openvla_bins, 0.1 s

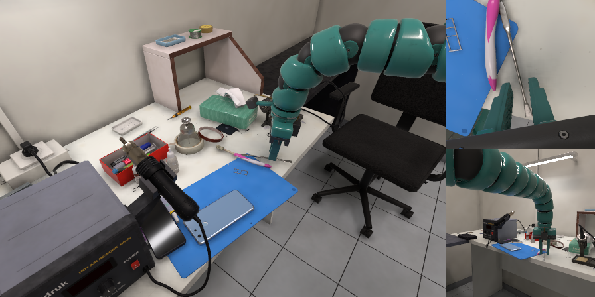R 139 12 680, -8 76 65, 20 -63 75, 22. Camera 472, -2 -77 -64

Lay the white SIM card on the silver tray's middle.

128 131 130 128 128 128 50
